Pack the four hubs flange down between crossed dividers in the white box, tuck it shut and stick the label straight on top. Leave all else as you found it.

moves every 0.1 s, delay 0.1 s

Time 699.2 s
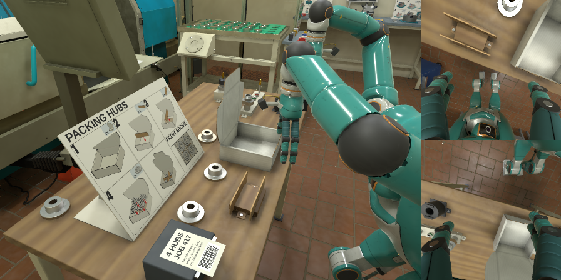C531 R588583485501600500492500400126t500425646i512574647m488574647e652547514 L551599408500600500506500600126t500575645i512426647m488426647e562554336

hold
R500498500 L500498500
R501492500e505488494 L501492500e497500501
R501485500e509476491 L501484500500500501500e497496502
R501479499500500501500e509471491 L501478500e499489502
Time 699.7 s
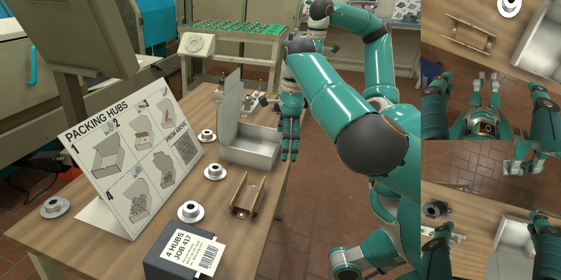C531 R588579485501600500492500400126t500425646i512574647m488574647e654542512 L551595408500600500506500600126t500575645i512426647m488426647e561553336

R501474500e508470490 L501474500e501485503
R500474500500500501500e507471491 L500474500e502484503
R500476500e506472492 L500476500e503483502
R501480500e505474495 L501479500500500501500e504482501
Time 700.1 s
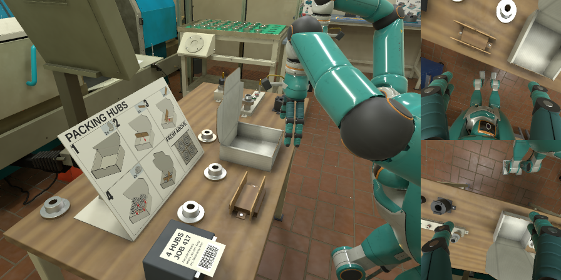C531 R588568485499600500492500400126t500425646i512574647m488574647e657529508 L552583408500600500506500600126t500575645i512426647m488426647e562546337

R501480500e505474495 L501480500e504481501
R501480500e505473495 L500480500e505481501
R501478500500500501500e506472494 L500478500e506480501
R500479500e506471494 L501479500e507479501
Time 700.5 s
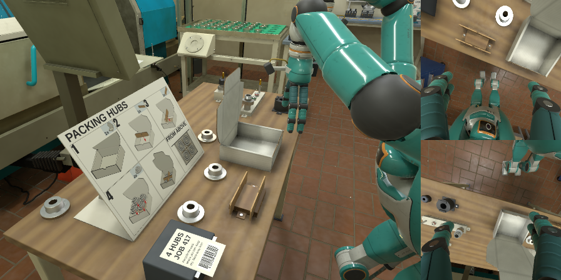C531 R589559485499600500492500400126t500425646i512574647m488574647e659516505 L552574408499600500506500600126t500575645i512426647m488426647e565537338

R500480500e505470493 L501480500e508480501
R500481500e504469492 L499481500e509480501
R499483500500500500500e504468490 L499483501e510481502
R498488500500500499500e502468489 L498489501e511485502
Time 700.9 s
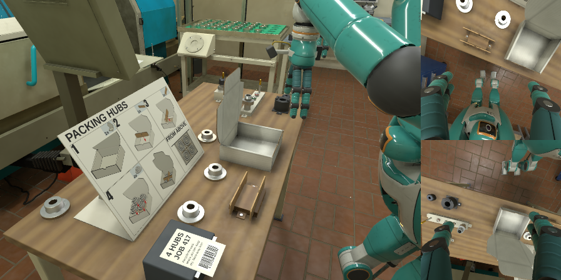C531 R589550485499600500492500400126t500425646i512574647m488574647e661503502 L552565408499600500506500600126t500575645i512426647m488426647e569528339

R497496500500500498500e498476490 L497498500500500499500e507493502
R496501500e497489493 L498504500500500498500e502501501
R497503500
L499499500
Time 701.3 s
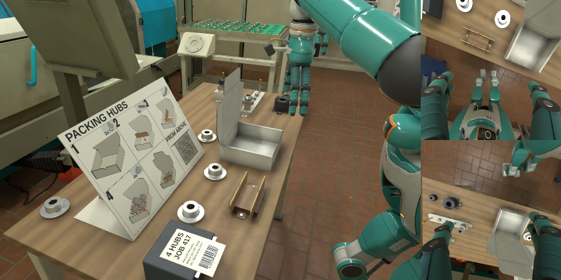C531 R587550485501600500492500400126t500425646i512574647m488574647e660496498 L551566408501600500506500600126t500575645i512426647m488426647e570527339

hold
hold
B501499500
L500499500 B504495499
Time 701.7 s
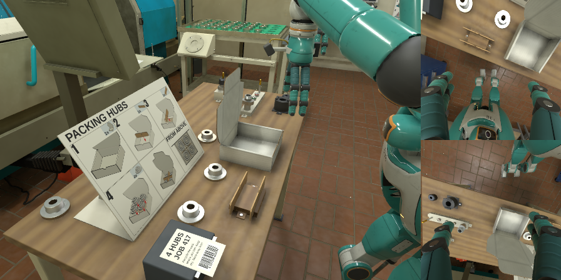C531 R588549485501600500492500400126t500425646i512574647m488574647e660496499 L551565408501600500506500600126t500575645i512426647m488426647e570527339

B508489497
B513482496
B518476495
B522471494
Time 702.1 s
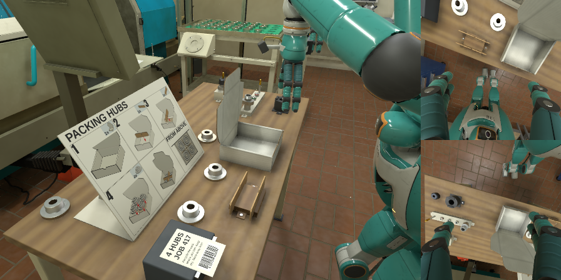C531 R584549493501600500491500400126t500425646i512574647m488574647e657496506 L547565417500600500507500600126t500575645i512426647m488426647e565527348

B524468494
B525467494
B525467493
B524468493
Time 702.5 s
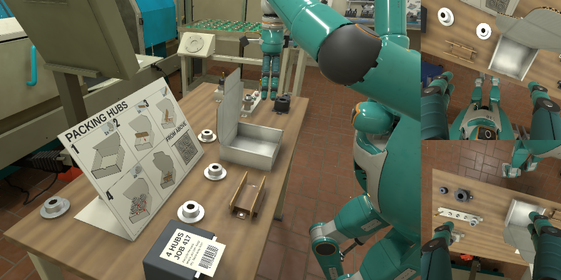C531 R576549510501600500489500401126t500425646i512574647m488574647e649496522 L537565435500600500509500600126t500575645i512426647m488426647e554527365

B522470494
B519474495
B515479495
B511485496
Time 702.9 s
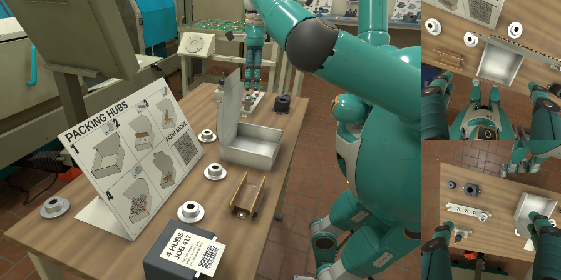C531 R570549525501600500487500401126t500425646i512574647m488574647e644496534 L530565450501600500511500599126t500575645i512426647m488426647e546527380

B506493498
hold
hold
hold
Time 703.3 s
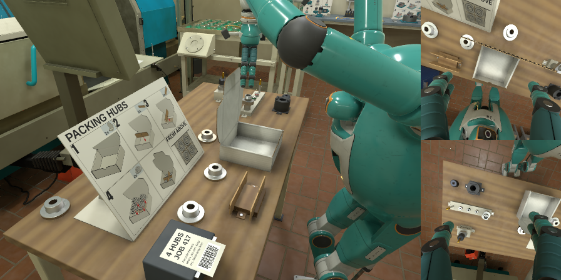C531 R569549526501600500487500401126t500425646i512574647m488574647e643496536 L529565451500600500511500599126t500575645i512426647m488426647e544526382

hold
hold
hold
hold
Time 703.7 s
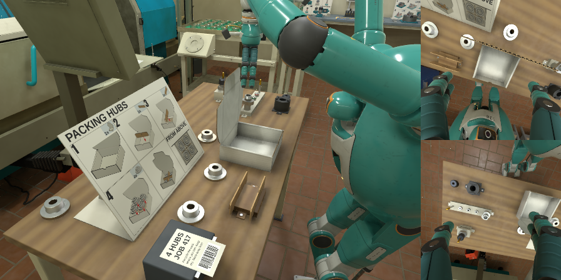C531 R569549526501600500487500401126t500425646i512574647m488574647e643496536 L529565452500600500511500599126t500575645i512426647m488426647e544527382

hold
hold
hold
L499505488499492500500t500492500i500508500m500508500e502494487
L499512474499483499500t500488500i500512500m500512500e501493473
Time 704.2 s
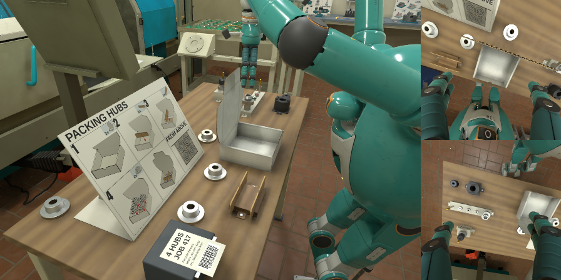C531 R569549526501600500487500401126t500425646i512574647m488574647e643496536 L529565451500600500510500600126t500575646i512426647m488426647e545526380

L498523463499480499500t500489500i500511500m500511500
L496536457499480498500t500491500i500511500m500511500
L494540456499479499500t500493500i500511500m500511500
L493542457498478499500t500494500i500511500m500511500
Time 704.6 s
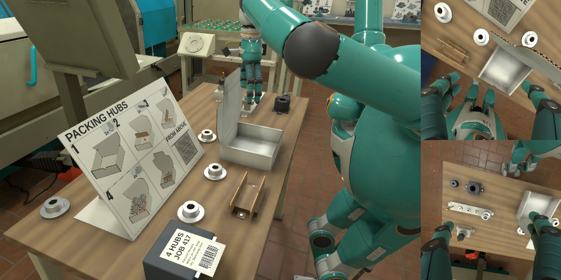C531 R569549526501600500487500401126t500425646i512574647m488574647e643497536 L528578434502600498479502598102t500561646i512441647m488441647e544530361

L490541458498475499500t500494500i500511500m500511500
L488540458498473499500t500494500i500511500m500511500
L487538455498472500500t500493500i500511500m500511500
L487536453499472500500t500492500i500511500m500511500
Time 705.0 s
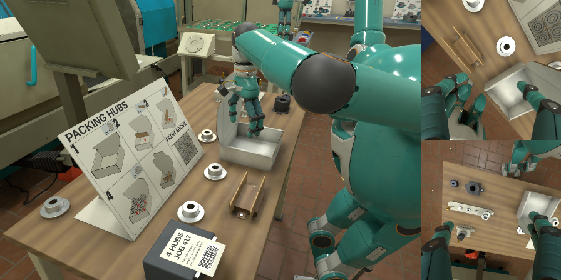C531 R569549526501600500487500401126t500425646i512574647m488574647e643497536 L523596415504600496443505582081t500553646i512455647m488455647e546538345

L490534452499473500500t500491500i500512500m500512500
L493534453499474500500t500491500i500512500m500512500
L496530464500476500500t500491500i500512500m500512500
L497525476500479500500t500491500i500506500m500506500
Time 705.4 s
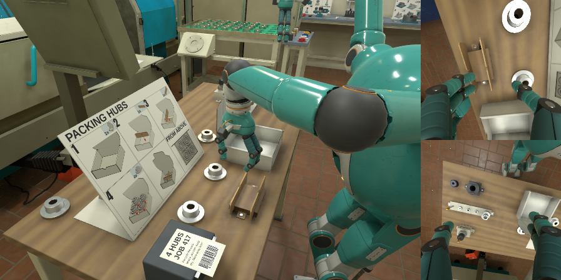C531 R569549526501600500487500401126t500425646i512574647m488574647e643497536 L519611394506600497415506552057t500543646i512469647m488469647e552544330

L498514488499488500500t500489500i500506500m500506500
Lt500488500i500504500m500504500
Lt500494499i500502499m500502499
Lt500492498i500508498m500508498
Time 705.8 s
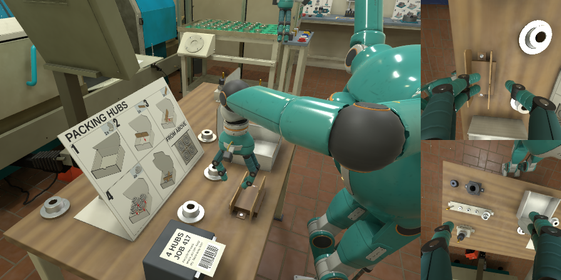C531 R569549526501600500487500401126t500425646i512574647m488574647e643496536 L519616390506600497408507539036t500529646i512476647m488476647e553546328

Lt500496500i500501500m500501500
Lt500492498i500505499m500505499
L500500500t500498501i500498501m500498501
R500501501499499501500
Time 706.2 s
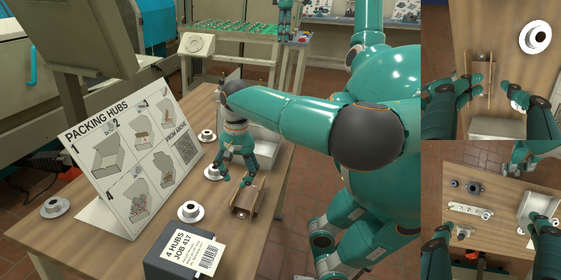C531 R569549526501600500487500401126t500425646i512574647m488574647e643496536 L519616390506600497408507539026t500523645i512480646m488480646e553546328

R498502502498498502500
R496503503497496505500
R494504504495494508500e509510514
R492506503493492510500e510514518
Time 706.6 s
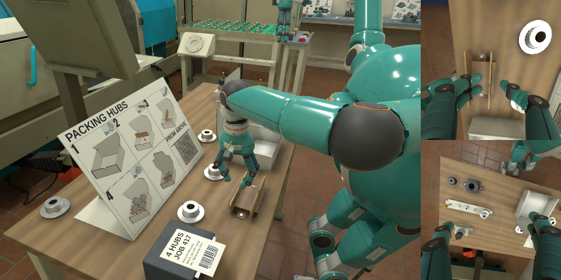C531 R568550527495600496492496400126t500425646i512574647m488574647e645500541 L519616390506600497408507539029t500524646i512478647m488478647e553546328

R489508501492490512500e509520523
R485511498491487514500e506526527
R482511494491485516500
R479510487491483518500
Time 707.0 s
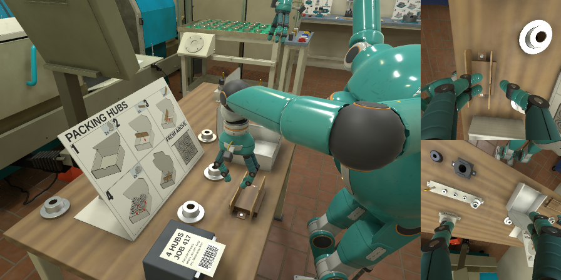C531 R562554526478596481512483402126t500425646i512574647m488574647e648511552 L519616390506600497408507539029t500524646i512478647m488478647e553545328

R476509479491480519500e492536528
R474507470491478521500e485539528
R474504462491478521500e479537523
R476499453492477522500e473533518
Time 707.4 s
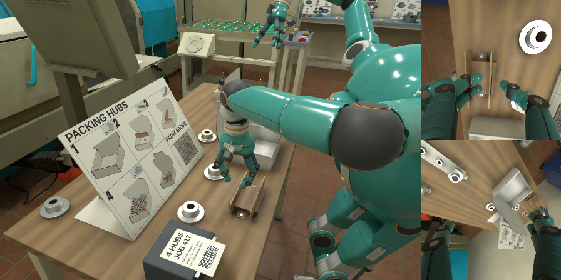C531 R551558515460582458547479414126t500425646i512574647m488574647e642527564 L519616390506600497408507539029t500524646i512478647m488478647e553545328

R479497446493476522500
R485491442494476522500
R491490441495477521500e463519504
R497488441496478520500e463514500
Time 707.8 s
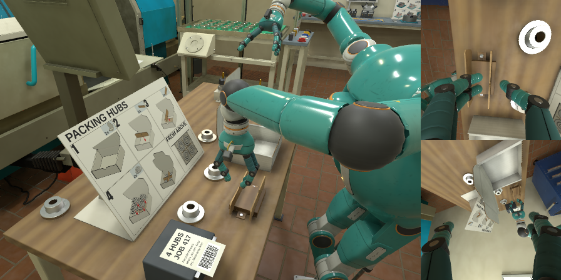C531 R542555490456563435579493440126t500425646i512574647m488574647e626539568 L519616390506600497408507539029t500524646i512478647m488478647e553545328

R502488444496480518500e465509497
R506490450497483515500e470506496
R508490458498486513500e474502494
R509493466498488511500e478503494
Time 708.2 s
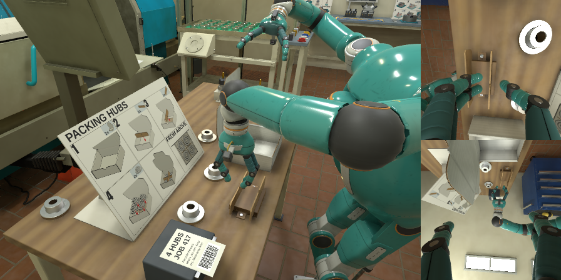C531 R544550466463549421593513465126t500425646i512574647m488574647e611541566 L519616390506600497408507539029t500524646i512478647m488478647e553546328

R508494475498491508500e484502495
R505496486499494505500e492499497
R502499495
hold
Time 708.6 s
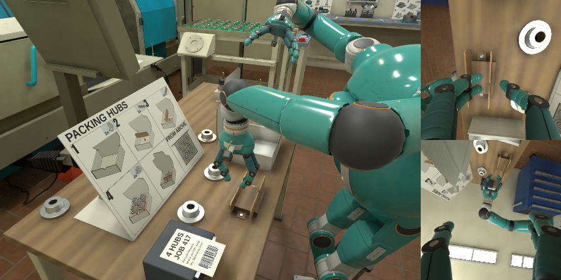C531 R547547456468544416594523476126t500425646i512574647m488574647e607541565 L519616390506600497408507539029t500524646i512478647m488478647e553545328

R500500500
hold
Rt500501500i500499500m500499500
R500500494499498497500t500510500i500490500m500490500
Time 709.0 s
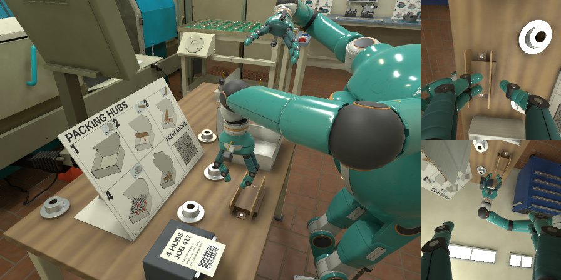C531 R547547456468544416594523476126t500425646i512573647m488573647e606541565 L519616390506600497408507539029t500524646i512478647m488478647e553545328

R500501486499495493500t500512500i500488500m500488500
R498513479499494491500t500511499i500489499m500489499
R498530474499495491500t500508499i500490499m500490499
R499539472499495492500t500506500i500489500m500489500
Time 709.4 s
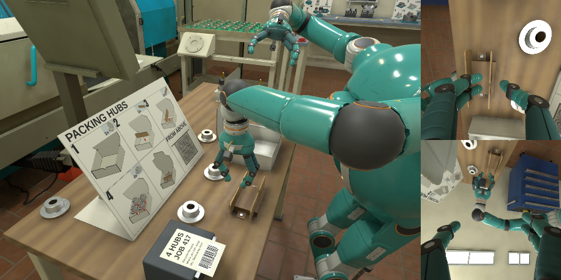C531 R546554447480545413598511483103t500439645i512559647m488559647e595546561 L519616390506600497408507539029t500524646i512478647m488478647e553545328

R500540472499495492500t500506500i500488500m500488500
R500535477500495492500t500506500i500488500m500488500
R500528482500495492500t500507500i500488500m500488500
R499516490500497495500t500508500i500488500m500488500
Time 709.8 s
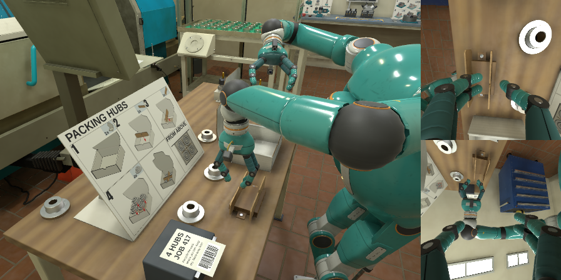C531 R547569437493546412600499491081t500447646i512545646m488545646e584554555 L519616390506600497408507539029t500524646i512478647m488478647e553545328

R500506497t500509500i500488500m500488500
Rt500509500i500488500m500488500
R500500500500500500500t500509500i500488500m500488500
Rt500509500i500489500m500489500
